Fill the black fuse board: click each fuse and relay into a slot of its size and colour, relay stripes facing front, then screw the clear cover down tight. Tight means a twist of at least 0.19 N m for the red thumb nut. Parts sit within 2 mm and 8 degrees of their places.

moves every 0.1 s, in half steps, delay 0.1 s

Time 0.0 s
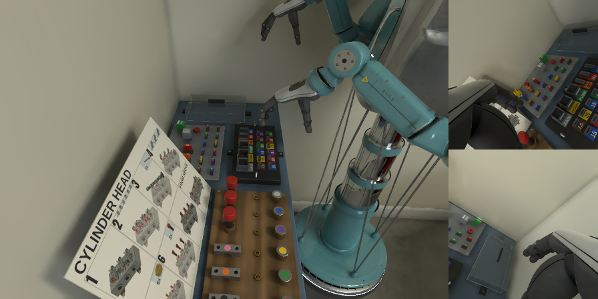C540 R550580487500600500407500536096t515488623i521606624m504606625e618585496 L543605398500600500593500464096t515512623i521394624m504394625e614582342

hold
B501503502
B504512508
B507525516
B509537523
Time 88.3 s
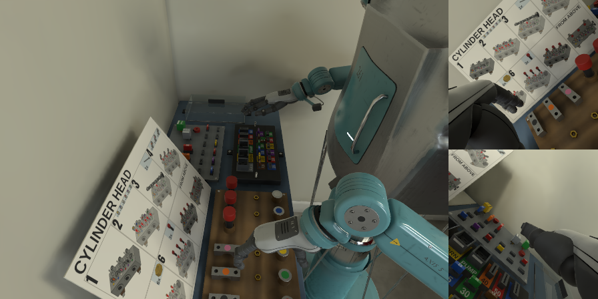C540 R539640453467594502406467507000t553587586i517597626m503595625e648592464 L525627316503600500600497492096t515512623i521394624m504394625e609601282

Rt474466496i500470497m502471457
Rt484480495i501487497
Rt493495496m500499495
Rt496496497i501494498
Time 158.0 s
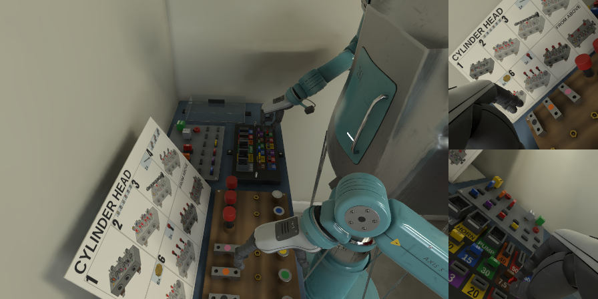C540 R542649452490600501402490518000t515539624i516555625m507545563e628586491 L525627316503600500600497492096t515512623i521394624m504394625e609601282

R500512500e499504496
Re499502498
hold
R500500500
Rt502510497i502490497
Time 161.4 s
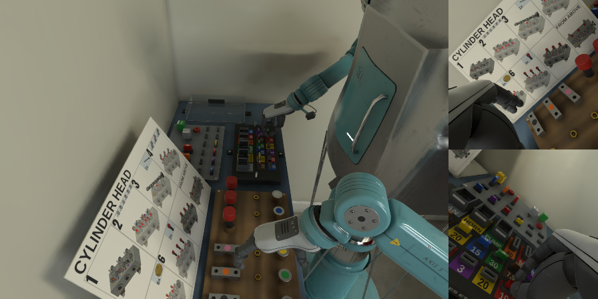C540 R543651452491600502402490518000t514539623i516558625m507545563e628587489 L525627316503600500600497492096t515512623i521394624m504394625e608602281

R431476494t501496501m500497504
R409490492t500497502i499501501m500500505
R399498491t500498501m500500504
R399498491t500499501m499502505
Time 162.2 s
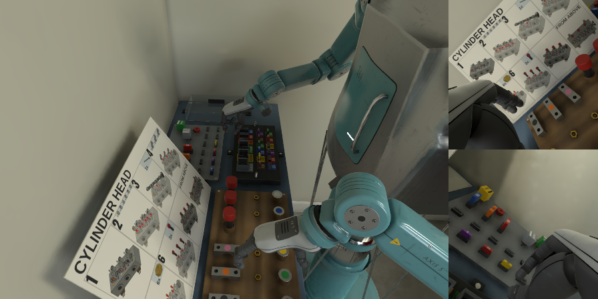C540 R503648448491600502402491518004t515534624i515561626m506544573e595601480 L525627316503600500600497492096t515512623i521394624m504394625e609601282

R441534495m500500501
R474548498
R496544501
R500528500
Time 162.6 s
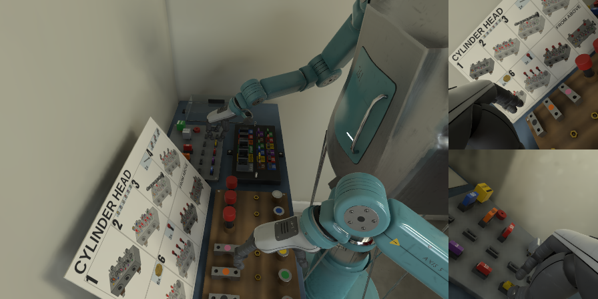C540 R495655448491600502402491518004t515533624i515561626m506544574e589602475 L525627316503600500600497492096t515512623i521394624m504394625e609601282

R500514500
hold
hold
hold
Rt501505500i501494500
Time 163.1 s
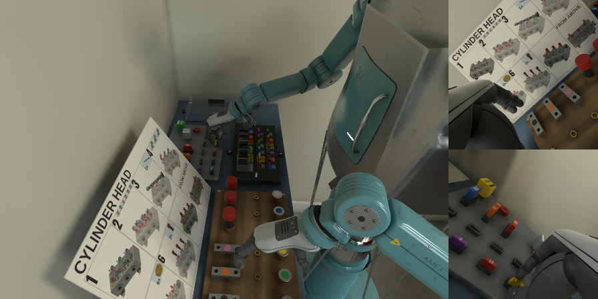C540 R495658448491600502402490518004t515533624i515561626m506544574e589603474 L525627316503600500600497492096t515512623i521394624m504394625e609601282

hold
Ri501493500
Rt500504500i501493499
Rt500504500i500496499
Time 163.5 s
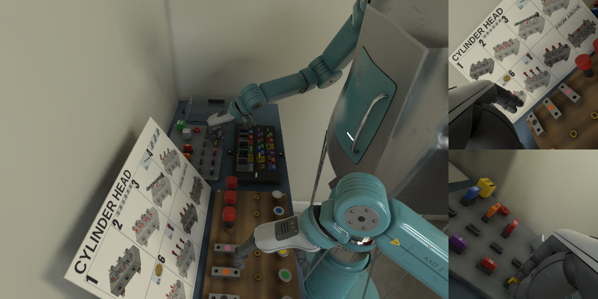C540 R495658448491600502402490518000t515537624i516555626m506544574e589603474 L525627316503600500600497492096t515512623i521394624m504394625e609601282

Rt500503499i500495498
Rt500507497i501492497m500500498
Rt501509496i502490496m500500497
Rm500500497
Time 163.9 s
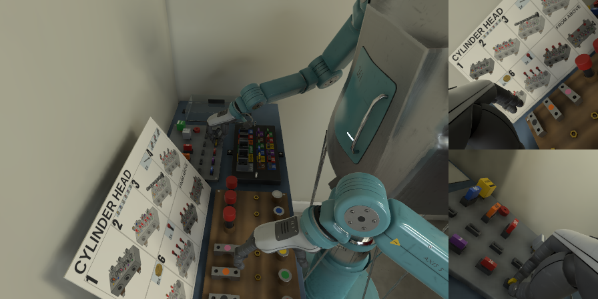C540 R495658448491600502402490518000t515538624i516554626m506544573e589603474 L525627316503600500600497492096t515512623i521394624m504394625e609601282

Ri502490497m500500497
Rm500500497
Rm500500497
R502498499
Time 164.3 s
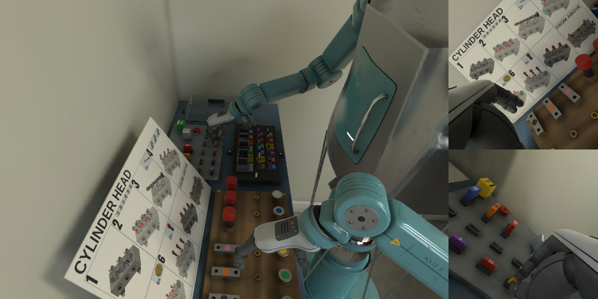C540 R495658448491600502402490518000t515538624i517554626m506544569e589603474 L525627316503600500600497492096t515512623i521394624m504394625e609601282

R502494499m500500497
R500490500
R500486500
R500488500m500500497
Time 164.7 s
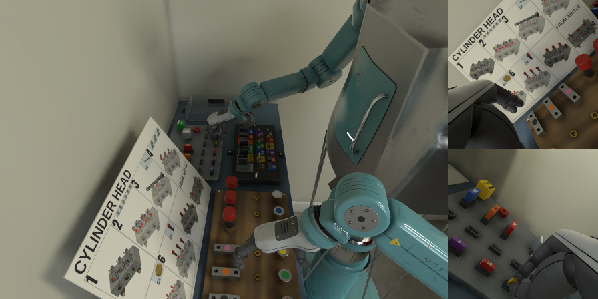C540 R495656448491600502402490518000t515538624i517553626m506544566e589603475 L525627316503600500600497492096t515512623i521394624m504394625e609601282

R500494500
hold
Rm500501498
hold
R500490500
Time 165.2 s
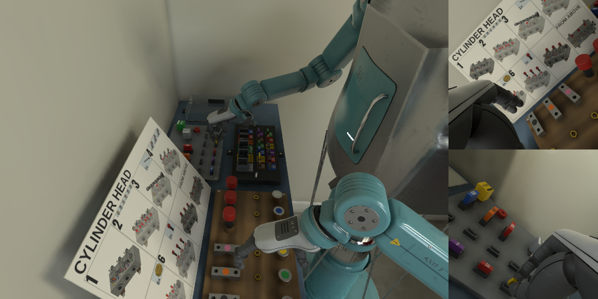C540 R495655448491600502402490518000t515538624i517553626m506544563e589603475 L525627316503600500600497492096t515512623i521394624m504394625e609601282

R500470500
R514456500
R539452497e525488529
R570464493
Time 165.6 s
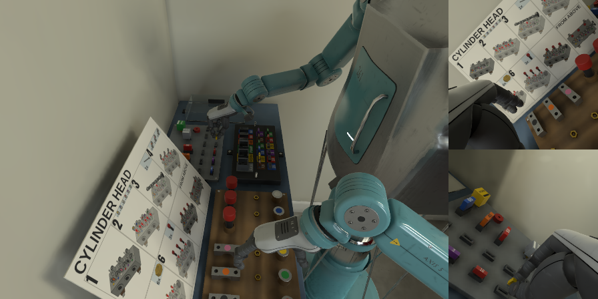C540 R497648448490600502402490518000t515538624i517553626m506545562e591601478 L525627316503600500600497492096t515512623i521394624m504394625e609601282

R594482492
R607496490
R609500489
R609502489
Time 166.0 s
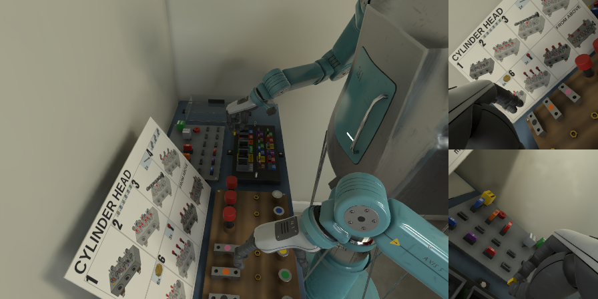C540 R514645446490600502402490518000t515538624i517553626m506545562e604599483 L525627316503600500600497492096t515512623i521394624m504394625e609601282

R610502490t502509497e585464522
R595512490e575466517
R570528493499498498500e556478503
R541536496e535492495
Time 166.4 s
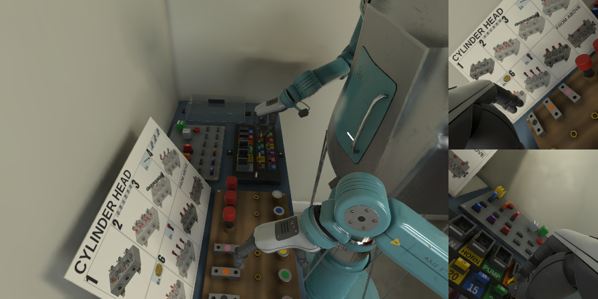C540 R539647443490600502402490518000t516538624i517553626m506545562e624592486 L525627316503600500600497492096t515512623i521394624m504394625e609601282

R516532499e514500493
R503522498e503504493
hold
hold
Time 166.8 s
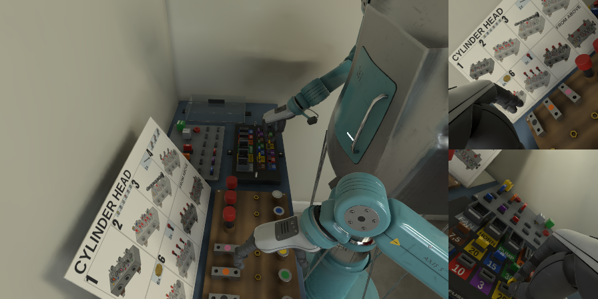C540 R542652443491600501402491518000t516538624i517553626m506545562e626592485 L525627316503600500600497492096t515512623i521394624m504394625e609601282

hold
R498504501t502513496i501487495
R498508501501502502500t503514495i502486494
R500512500
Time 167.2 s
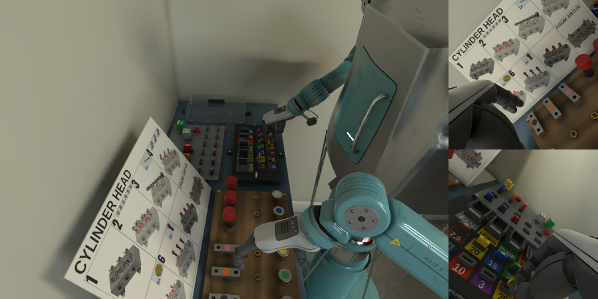C540 R542653443490600502402490518000t516538624i516553626m506545562e626593484 L525627316503600500600497492096t515512623i521394624m504394625e609601282

R503512501500500500500
hold
hold
hold
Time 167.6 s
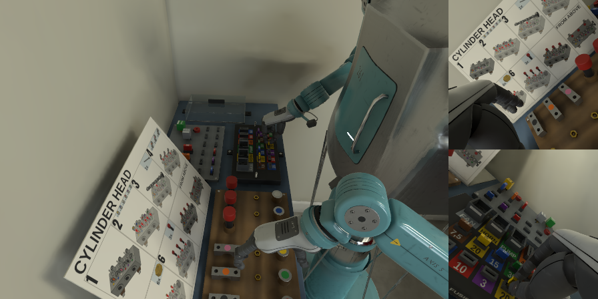C540 R542654443490599502402490518000t516539624i517553626m506545562e626593484 L525627316503600500600497492096t515512623i521394624m504394625e609601282

R501508502t503522491i504475488m500500501
R503510501t505534482i507464478
R503514501t506536480i508462476
R504518502t506536480
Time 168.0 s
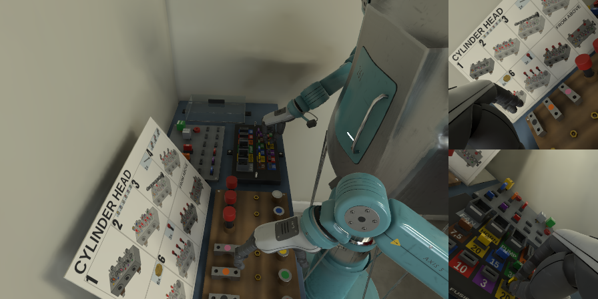C540 R542654443490599502402490518000t516540623i517553626m506545563e627593484 L525627316503600500600497492096t515512623i521394624m504394625e609601282

R504520502
R507524503i509462475
R507526503m500500499
R507526503
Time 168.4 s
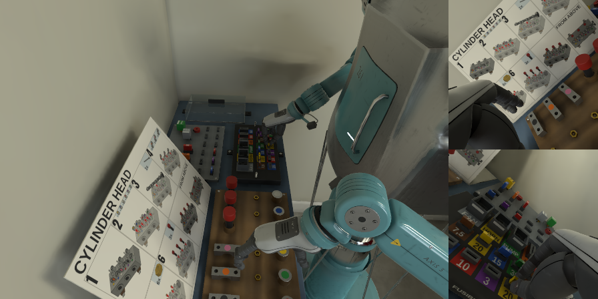C540 R542655443489599501402489518000t515541623i516553626m506545563e627593483 L525627316503600500600497492096t515512623i521394624m504394625e609601282

hold
Rt506534481
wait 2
R502510503t502518492i504478490
R501498502t501500500i500499500
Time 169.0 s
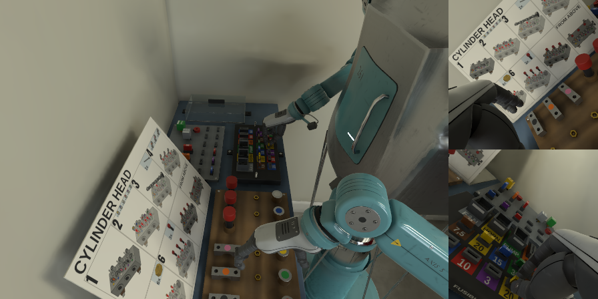C540 R542656443489599501402489518000t515541623i516554626m506545562e627593483 L525627316503600500600497492096t515512623i521394624m504394625e609601282

R498496501t500499500i500501500
R500494500t500499500i500501500
R500486500t500499499i500501499
R497474499t500498499i500502499
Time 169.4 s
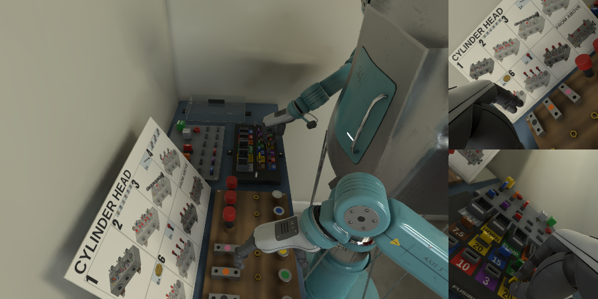C540 R543655443490600502402490518000t515538623i516556626m506545562e627593483 L525627316503600500600497492096t515512623i521394624m504394625e609601282

R491456497t500495500i499505499m500499504
R477448491t500495501e474504508
R450462481i499503500m500499508e450526491
R424482470t500499501m500500505e430548468
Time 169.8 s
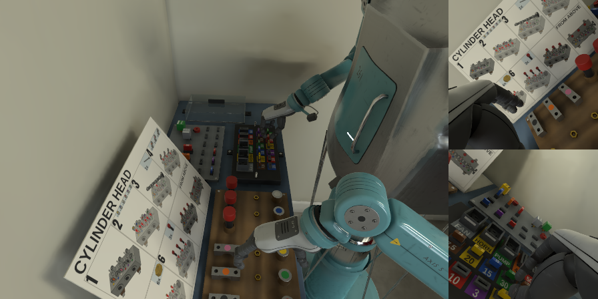C540 R540647442490600502402490518002t515535623i516560625m506544565e624593485 L525627316503600500600497492096t515512623i521394624m504394625e609601282

R409494466m500500503e420552453
R406498462t500500501m500500502e416544451
R407498464m500500502
R407498464m500500502
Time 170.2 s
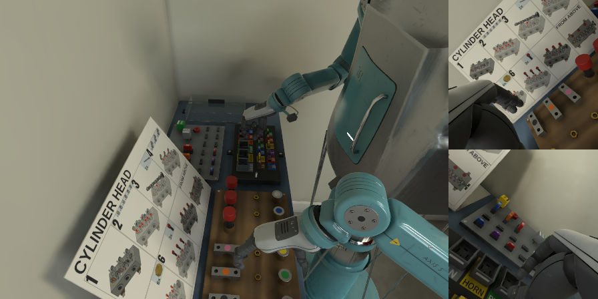C540 R520644434491600502402490518004t515533624i515561625m506544571e603605474 L525627316503600500600497492096t515512623i521394624m504394625e609601282

R407500464m500500502
R410502465m500500502
R418518469m500500502
R430536473
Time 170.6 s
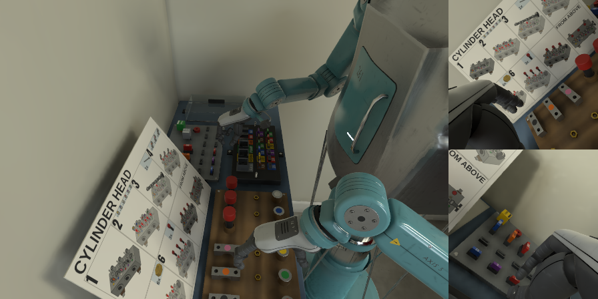C540 R503644428491600502402491518004t515533625i515561625m506544573e590607465 L525627316503600500600497492096t515512623i521394624m504394625e609601282

R460550484
R487556495
R500546500
R503530501
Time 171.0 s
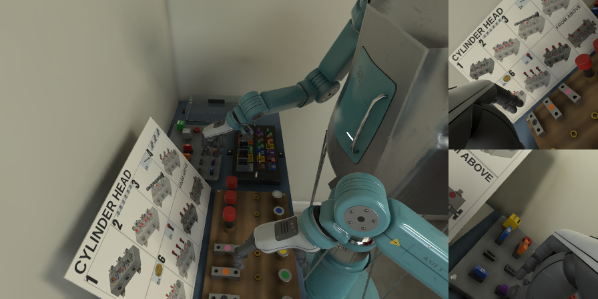C540 R493655424491600502402491518004t515533625i515561625m506544574e583608458 L525627316503600500600497492096t515512623i521394624m504394625e609601282

R501514502
Re498498508
hold
hold
